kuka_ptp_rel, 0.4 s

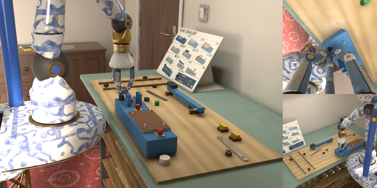R joints -14 1 10 139 0 41 89, 316 111 108, 0 0 -100, 42 -91 0, 2, tips 0 -9 147, 9 4 147, -7 4 147. Torso joints 526. Base. Camera 13 -951 470, 32 89 -32, 94 -33 2

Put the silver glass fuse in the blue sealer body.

PTP_REL {A1 0.00, A2 0.12, A3 0.00, A4 0.03, A5 -0.03, A6 -0.15, A7 0.03}
GRIP(0.0)
